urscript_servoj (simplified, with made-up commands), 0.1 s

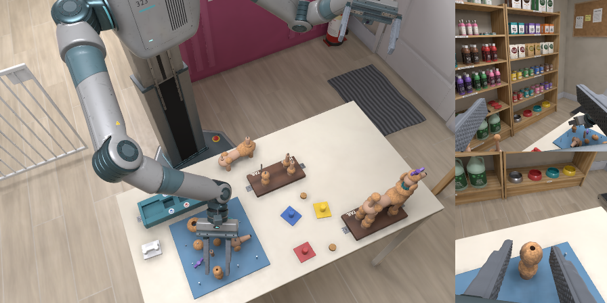R joints 75 18 -131 77 -149 72 137, 739 -275 879, 60 -49 -63, -63 -78 0, 54. L joints 18 41 25 106 -73 76 -33, 594 390 1338, 58 -81 -7, -80 -59 13, 128. Torso joints 910. Base. Camera 1036 -337 2018, -48 26 -84, 58 81 -8
right: servoj([1.3009, 0.3148, -2.2805, 1.3426, -2.6000, 1.2544, 2.3879])
right: rq_move(148)
left: servoj([0.3088, 0.7148, 0.4386, 1.8514, -1.2669, 1.3206, -0.5808])
left: rq_move(0)
set_torso([0.910])
set_base([0.000, 0.000, 0.0000])

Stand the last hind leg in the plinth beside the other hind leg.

right: servoj([1.3012, 0.3146, -2.2804, 1.3418, -2.5988, 1.2545, 2.3861])
right: rq_move(228)
set_base([0.000, 0.000, 0.0001])
